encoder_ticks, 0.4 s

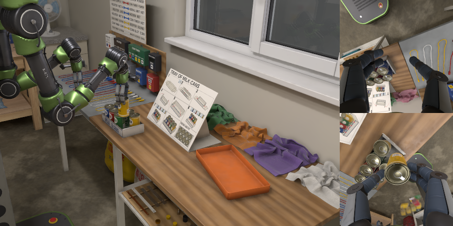R joints -12 7 118 20 -90 153, 508 -89 992, 0 -1 -100, -70 -71 1, 46, tips 0 -31 145, 12 31 146, -12 33 146. L joints -16 -8 134 -42 -106 -119, 405 202 990, 8 -1 -100, 46 89 3, 56, tips 0 38 145, 12 -36 146, -12 -36 146. Torso joints 679. Base. Camera -198 -1521 1638, 51 75 -41, 83 -56 1
1907,2127,3386,2279,1029,3790,46,0,-31,145,12,31,146,-12,33,146,1862,1954,3568,1572,838,696,56,0,38,145,12,-36,146,-12,-36,146,679,0,0,2048

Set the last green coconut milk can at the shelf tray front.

1909,2124,3389,2283,1032,3789,32,0,-15,141,12,18,143,-12,18,143,1883,1944,3584,1567,836,689,57,0,38,145,12,-36,146,-12,-36,146,679,0,0,2048
